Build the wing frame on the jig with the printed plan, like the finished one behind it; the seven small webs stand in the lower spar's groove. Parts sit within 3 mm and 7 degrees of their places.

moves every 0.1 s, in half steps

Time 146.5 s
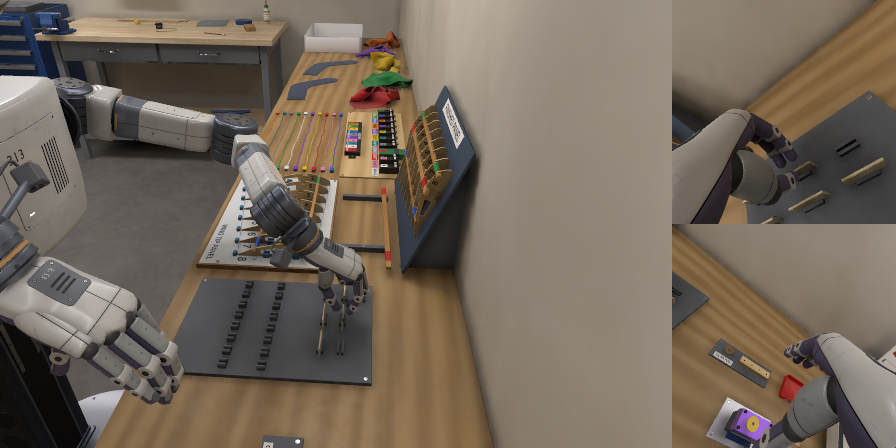C532 R445596333500600500600500493096t515488623i521606624m504606625r487607622l472604602e355582297 L504651418505600499400505507009t515465624i524441625m506441625r490459566l479461560e444602497

L500504500
L498510499
L498518499
L500520500
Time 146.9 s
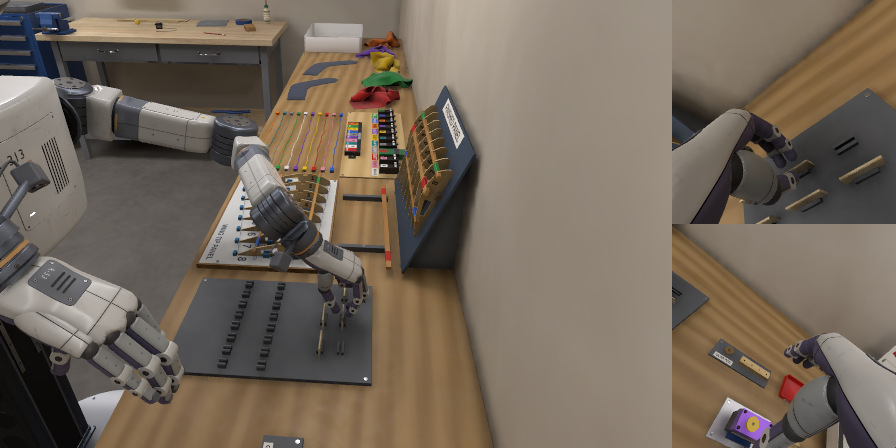C532 R445596333500600500600500493096t515488623i521606624m504606625r487607622l472604602e355582297 L504653417505600499400505507009t515465624i524441625m506441625r490459566l479461560e444604497

L500518500
L500514500
hold
hold
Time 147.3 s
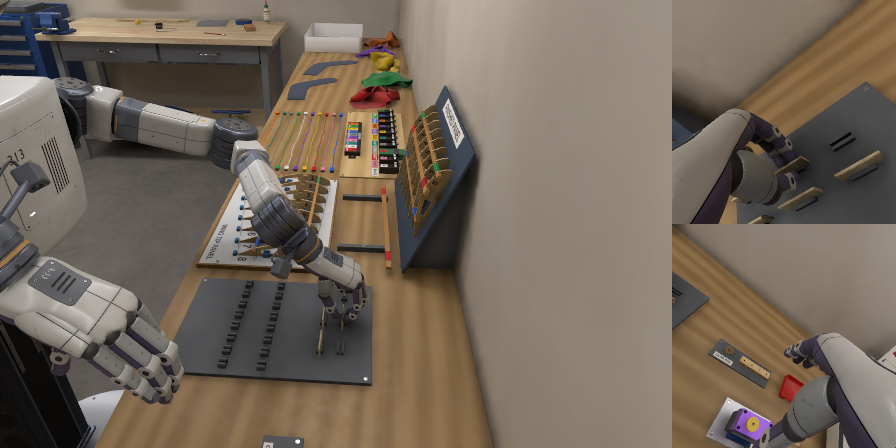C532 R445596333500600500600500493096t515488623i521606624m504606625r487607622l472604602e355582297 L504656418505600499400505506009t515465624i524441625m506441625r490459566l479461560e444605497

hold
Lt500495500i500504500m500505500
hold
Lt500495500i500504500m500505500
Lt500495500i500505500m500505500
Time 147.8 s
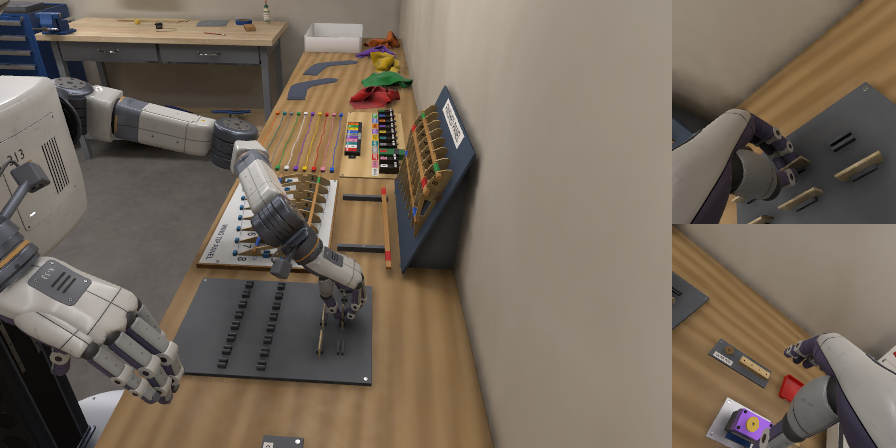C532 R445596333500600500600500493096t515488623i521606624m504606625r487607622l472604602e355582297 L504656418505600499400505507002t515461625i524444625m506445626r490459566l479461560e444605497

Lt500500499m500501500
Lt500496499i499501500m500502499
Lt501489496i498502498m500504497r500500498l500500498
L500498500t502484494i498504497m499506496r500500497
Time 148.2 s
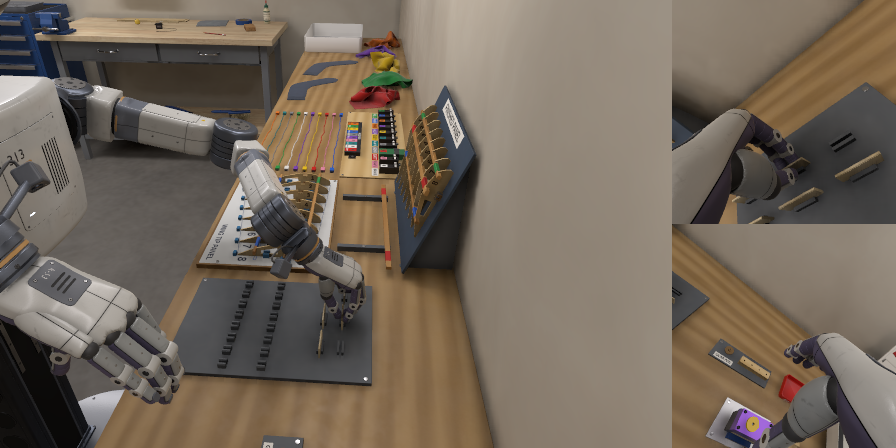C532 R445596333500600500600500493096t515488623i521606624m504606625r487607622l472604602e355582297 L504656418505600499400505506000t515461625i524446626m507446626r490459565l479461559e444605497

L500492500t502484494i499506497m499507496l501500497
L500484500t501486495r500500497
L500468500r500500497l501499497
L500448500e507468503
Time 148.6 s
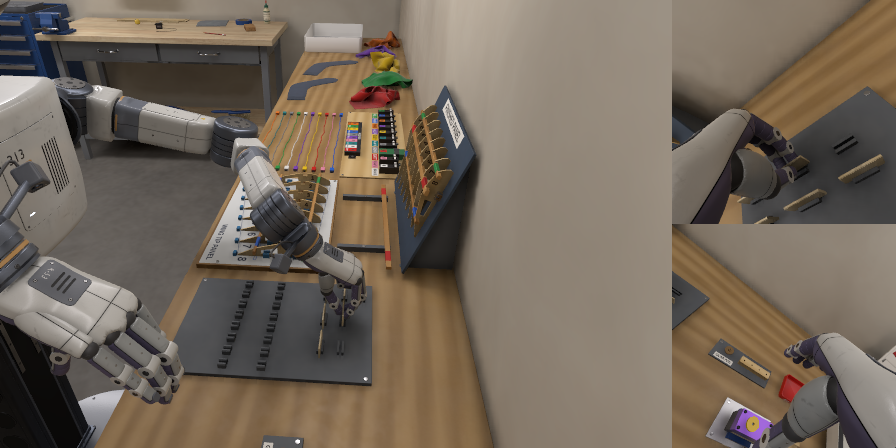C532 R445596333500600500600500493096t515488623i521606624m504606625r487607622l472604602e355582297 L504652418505600499400505507000t515459624i524446625m506446625r490460562l479461556e444604497

L496442509r500500497l500500498
L491450524500502500500l500500498
L486470551500504500500
L479488574500508500500r500499498l500499498
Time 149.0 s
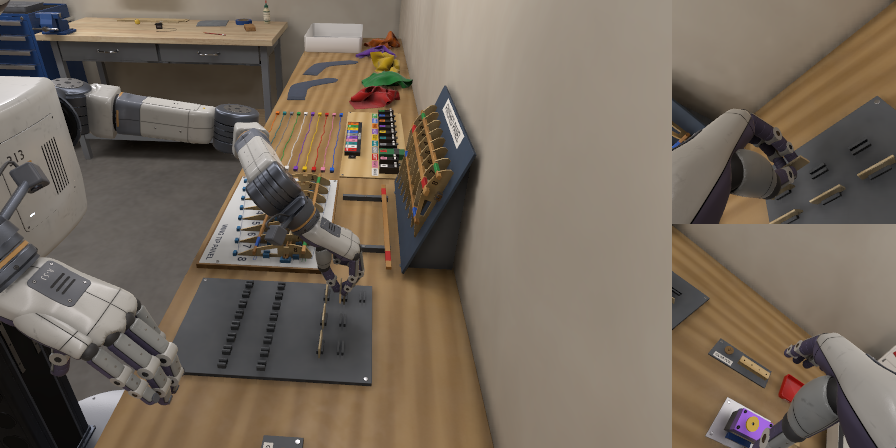C532 R445596333500600500600500493096t515488623i521606624m504606625r487607622l472604602e355582297 L503642421506600499400506507000t515459624i524446625m506446625r490460559l479460553e445598504

L474498596500510500500
L469500607500512500500e470496618
L467500610499514502500r500499499l500499499
L468500609501514503500
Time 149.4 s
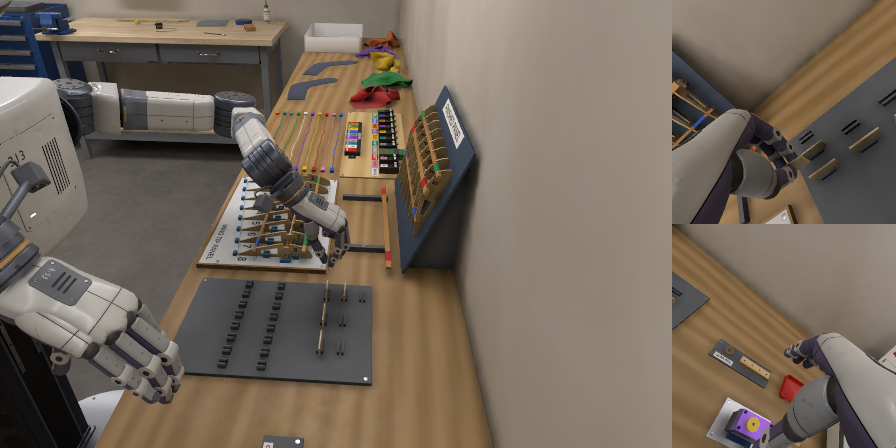C532 R445596333500600500600500493096t515488623i521606624m504606625r487607622l472604602e355583297 L496642444506600499402506516000t515459624i524446625m506446625r490459557l478459552e439598527

L468500609501512503500
L468498609500512500500i498507498r499499499e436490603
L469500611500512500500e424486604
L467502610499514502500e420484593
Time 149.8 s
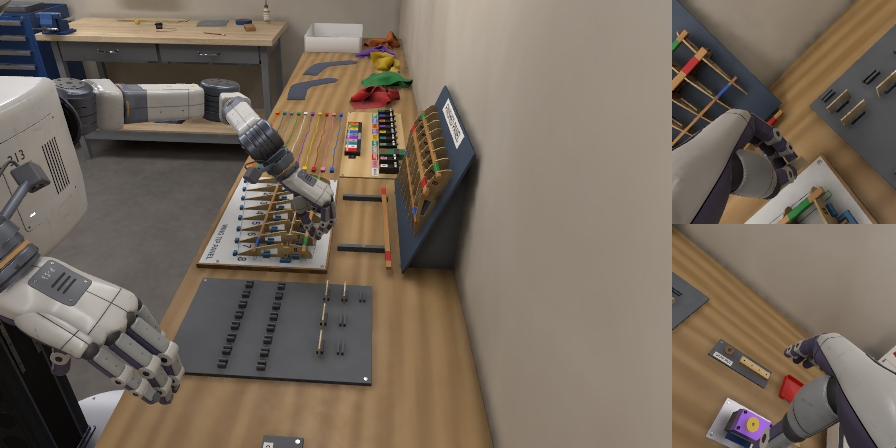C532 R445596333500600500600500493096t515488623i521606624m504606625r487607622l472604602e355582297 L489641468506600498403506526000t515459624i524446625m506446625r490458556l478458551e425597550

L468500609499514502500e414484586
L468500609500512500500e410482578
L468498609500512500500
L468500609499512502500
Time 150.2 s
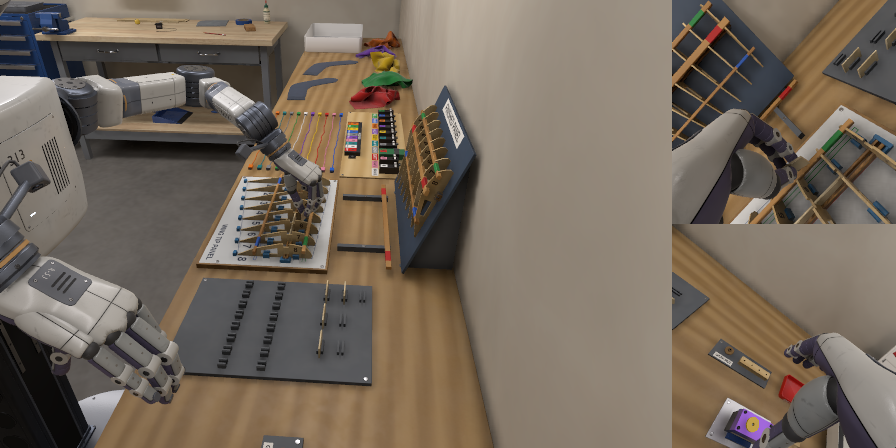C532 R445596333500600500600500493096t515488623i521606624m504606625r487607622l472604602e355582297 L482641491505600498406506535000t515459624i524446625m506446625r490457556l478458551e405593567

L470502599499510502500
L476502586500506500500
L483508561502504501500
L491516533
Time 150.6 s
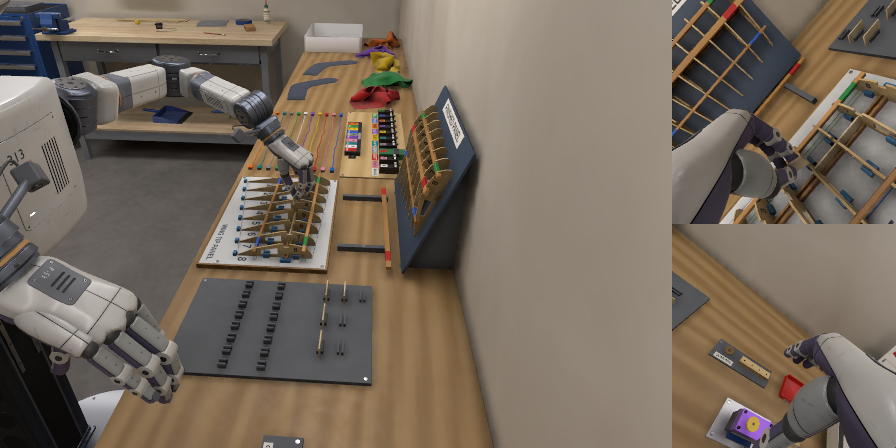C532 R445596333500600500600500493096t515488623i521606624m504606625r487607622l472604602e355582297 L477642508505600497408506539000t515459624i524446625m506446625r490457556l478458551e389590575

L496516514
hold
L500502500
hold
hold
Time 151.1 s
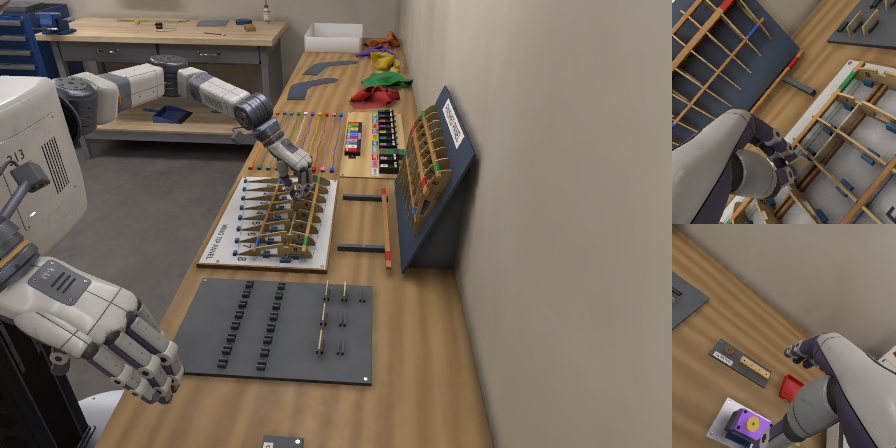C532 R445596333500600500600500493096t515488623i521606624m504606625r487607622l472604602e355582297 L476644511504600498408505540000t515459624i524446625m506446625r490457556l478458551e388590575

L500502500498502499500
L500504500495504498500
L499508502
L500510500
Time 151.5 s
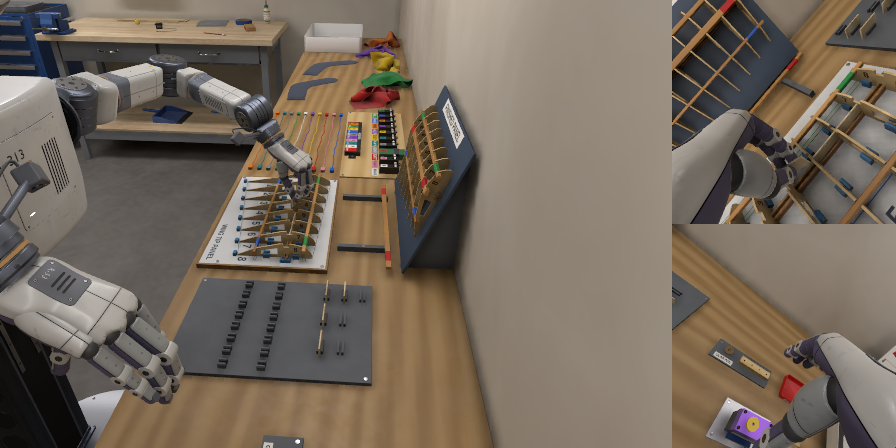C532 R445596333500600500600500493096t515488623i521606624m504606625r487607622l472604602e355582297 L476645511505600495409507541000t515459624i524446625m506446625r490457556l478458551e387590575

L501510498498500499500
L501510498
L500510500
L500510500
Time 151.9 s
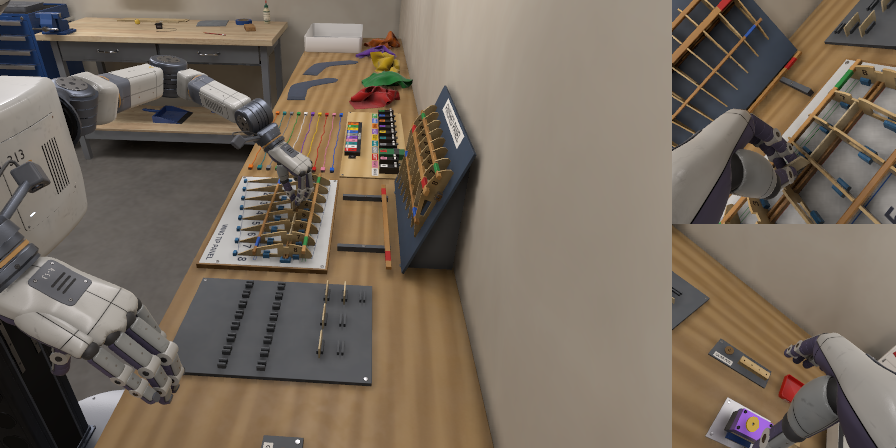C532 R445596333500600500600500493096t515488623i521606624m504606625r487607622l472604602e355582297 L476647511506600495409507541000t515459624i524446625m506446625r490457556l478458551e387590575

L500512500500498500500
L500512500500490500500
L500512500500480500500
L498510499500472500500
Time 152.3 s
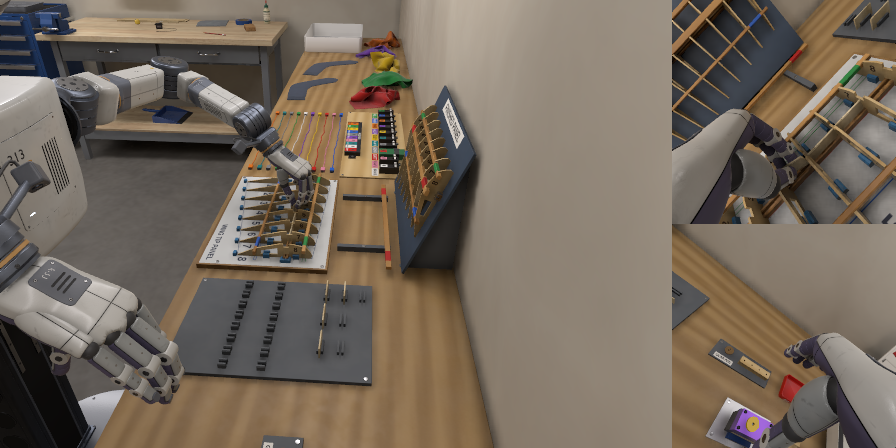C532 R445596333500600500600500493096t515488623i521606624m504606625r487607622l472604602e355582297 L476650511506600495406507532000t515459624i524446625m506446625r490457556l478458551e388591575

L498510499502468501500
L500510500502468501500
L501512498500470500500
L501510498500480500500
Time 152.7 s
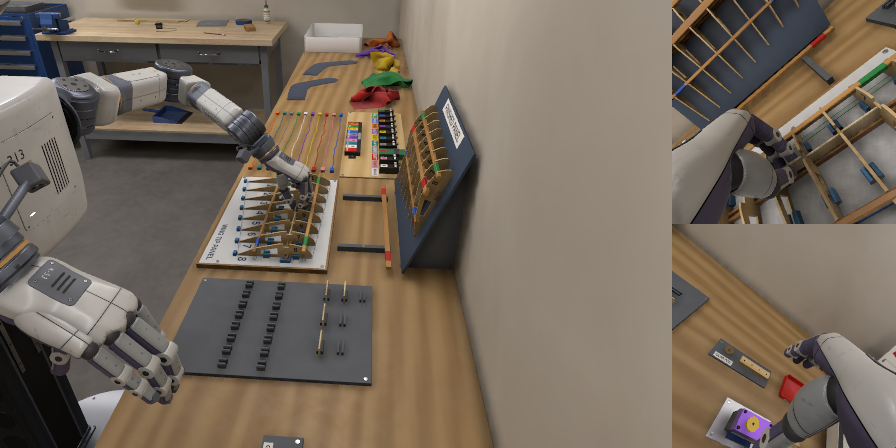C532 R445596333500600500600500493096t515488623i521606624m504606625r487607622l472604602e355582297 L476652511507600497401507511000t515459624i524446625m506446625r490457556l478458551e390593574

L500510500500490500500
L499510502
L500510500
L500506500
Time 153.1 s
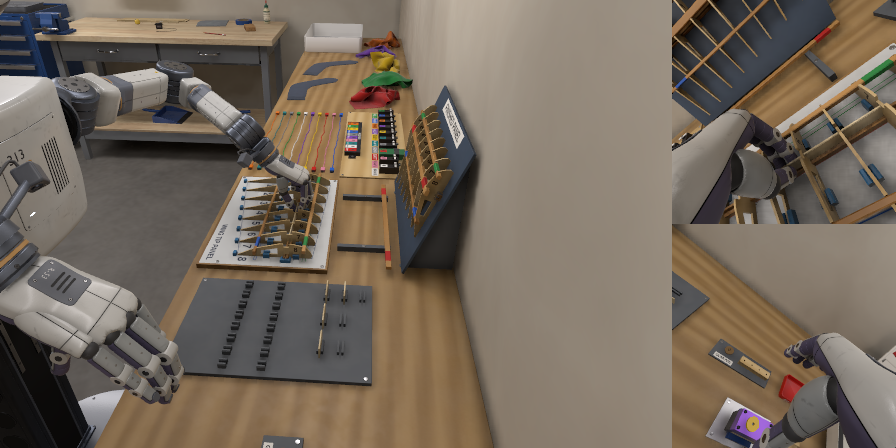C532 R445596333500600500600500493096t515488623i521606624m504606625r487607622l472604602e355582297 L476654511507600497401507508000t515459624i524446625m506446625r490457556l478458551e391594574

hold
hold
hold
hold
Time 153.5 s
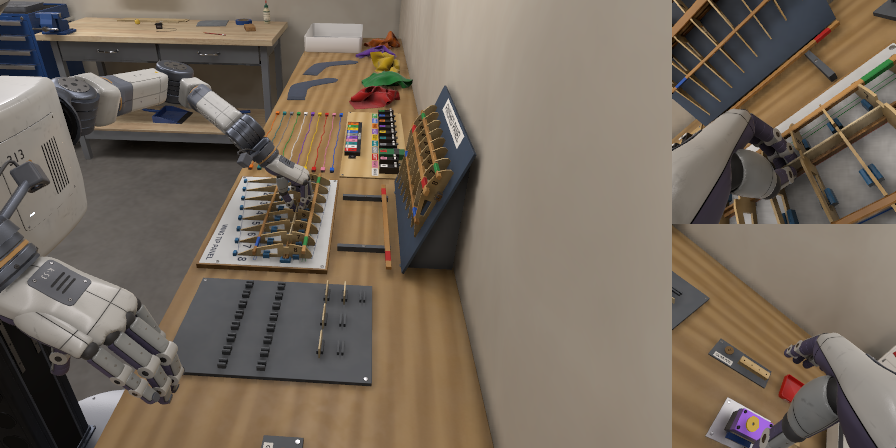C532 R445596333500600500600500493096t515488623i521606624m504606625r487607622l472604602e355582297 L476654511507600497401507508000t515459624i524446625m506446625r490457556l478458551e391594574

hold
hold
Lt501490497i499505498m500505498
Lt500497499i500502499m500502499
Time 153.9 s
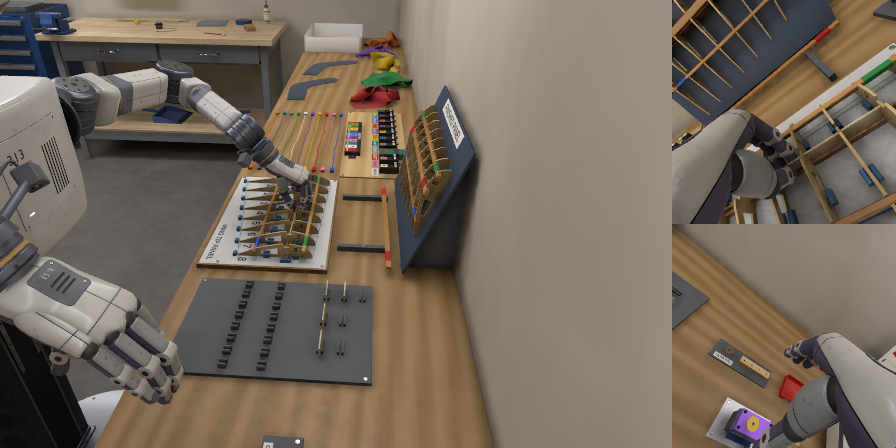C532 R445596333500600500600500493096t515488623i521606624m504606625r487607622l472604602e355582297 L476654511507600497401507508000t515460624i524446625m506446625r490457556l478458551e391594574

Lt500501500i500499500m500499500
Lt500503500i500497500m500497500
Lt500504500i500495500m500495500
hold
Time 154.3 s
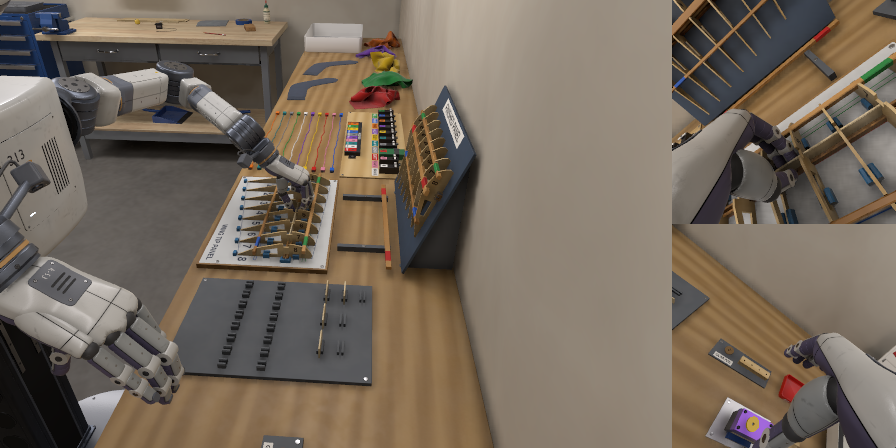C532 R445596333500600500600500493096t515488623i521606624m504606625r487607622l472604602e355582297 L476654511507600497401507508006t515463624i524442625m506442625r490457556l478458551e391594574

Li500498500m500498500r500501502l500501502
Lt500502500r500501504l501503503
L500498500r501503505l501502505
L500490500r500501506l500501503
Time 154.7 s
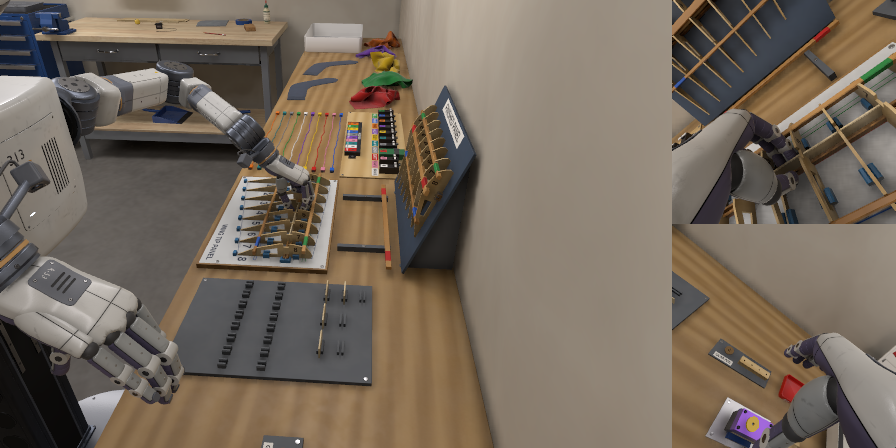C532 R445596333500600500600500493096t515488623i521606624m504606625r487607622l472604602e355582297 L476654511507600497401507508010t514465624i524441625m506441625r490460561l479461555e391594574

L500478500l500500502
L501460498r500499503l500500502
L502444495r500500502
L506446483r500500502l501500502e515484496
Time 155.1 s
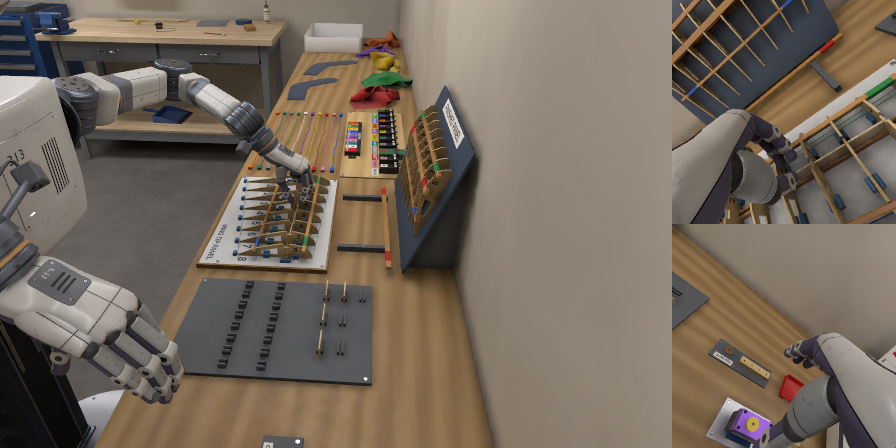C532 R445596333500600500600500493096t515488623i521606624m504606625r487607622l472604602e355582297 L476645510507600497401507508010t514466624i524441625m506441625r490460565l478461557e391592574

L514454465
L523474440502500501500l501500502
L532492420
L536500407l500500501
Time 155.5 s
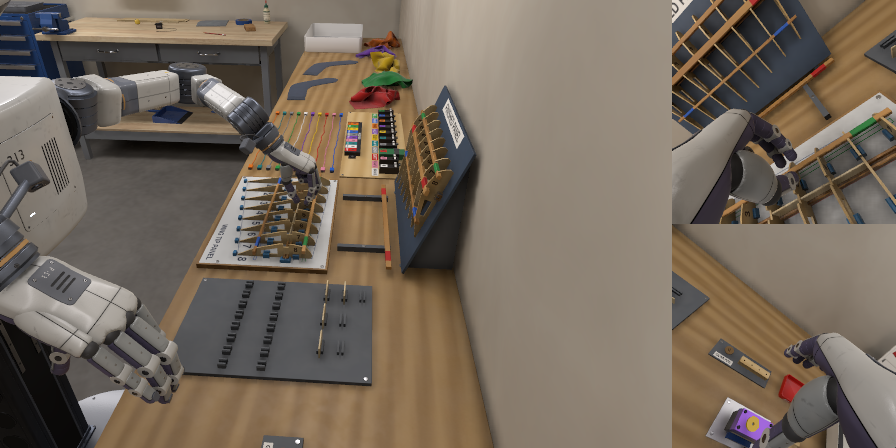C532 R445596333500600499600500493096t515488623i521606624m504606625r487607622l472604602e355582297 L481640496506600498401506508010t514466624i524441625m506441625r490460566l479461559e402593569

L539500401
L539500399
L538500398502498501500e583512424
L538500398e579504418
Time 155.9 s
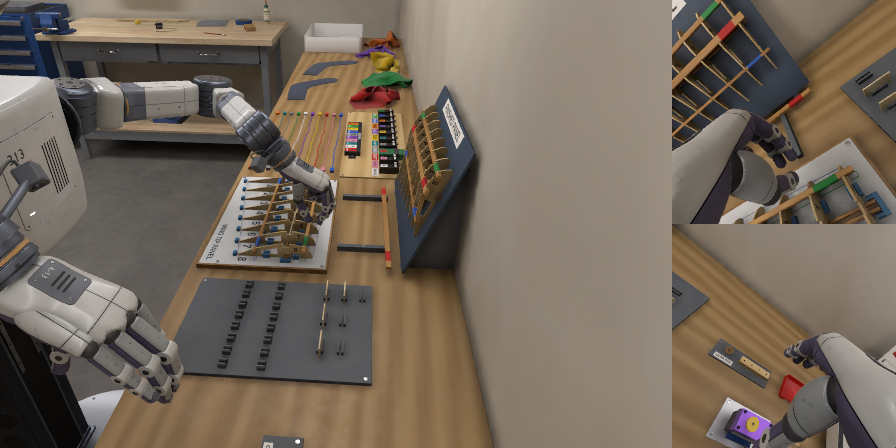C532 R445596333500600499600500493096t515488623i521606624m504606625r487607622l472604602e355582297 L490640475506600498400506507010t514466624i524441625m506441625r490460566l479461560e421597554

L538502398e572502414
L539502399
L539500399
L539498401500500500500
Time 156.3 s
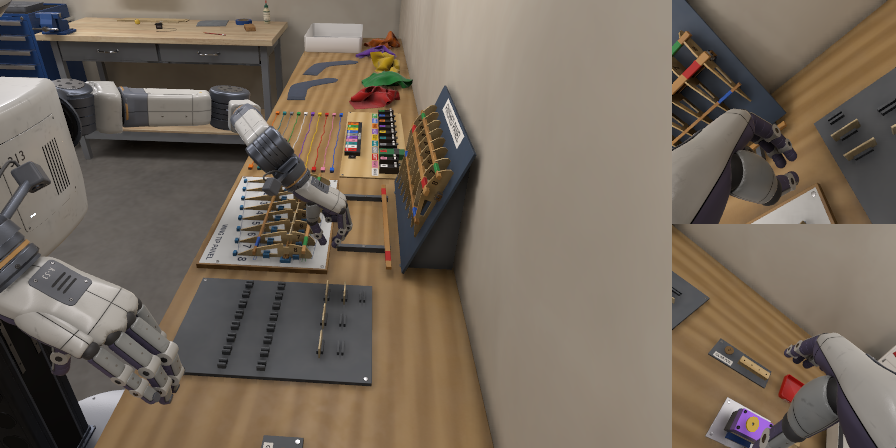C532 R445596333500600499600500493096t515488623i521606624m504606625r487607622l472604602e355583297 L498640453505600499400505507010t514466624i524441625m506441625r490460566l479461560e435598535

L535500404
L529508417
L524518434501500498500e522504429
L517534457e512510450
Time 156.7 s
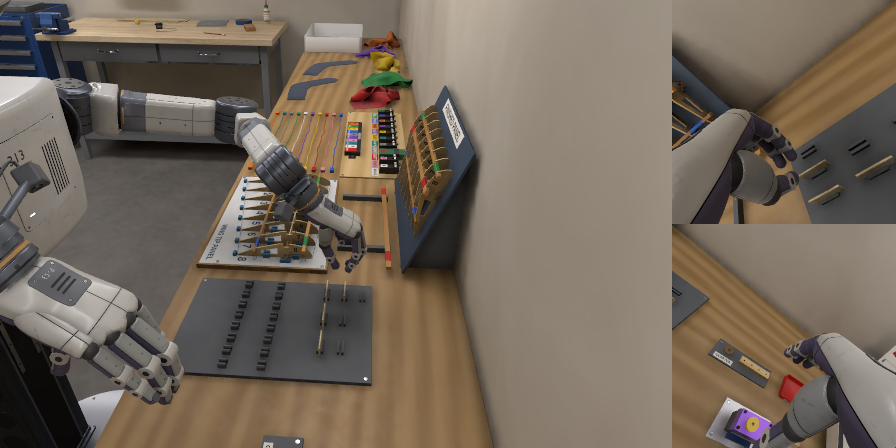C532 R445596333500600500600500493096t515488623i521606624m504606625r487607622l472604602e355582297 L504643437505600500400505507010t514466624i524441625m506441625r490460566l479461560e442599517

L510546478e503518475
L503544493500500500500
L500530500
L498512499
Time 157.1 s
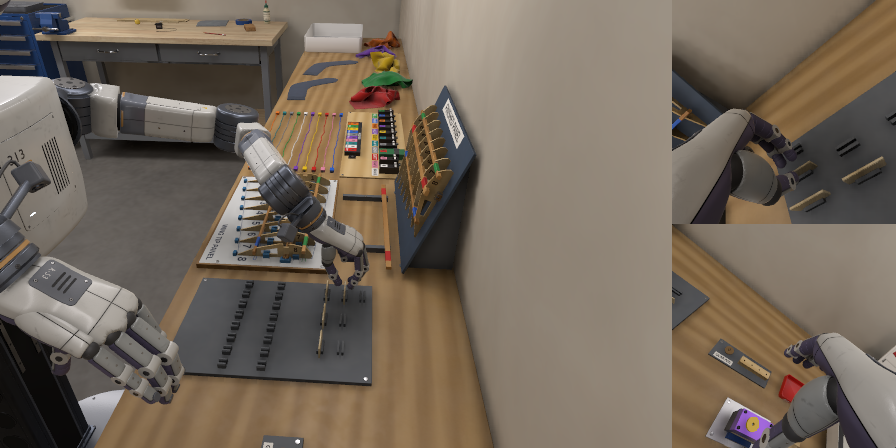C532 R445596333500600499600500493096t515488623i521606624m504606625r487607622l472604602e355582297 L505650435505600500400505507010t514466624i524441625m506441625r490460566l479461560e442602513

hold
hold
hold
L502504501
L502510501
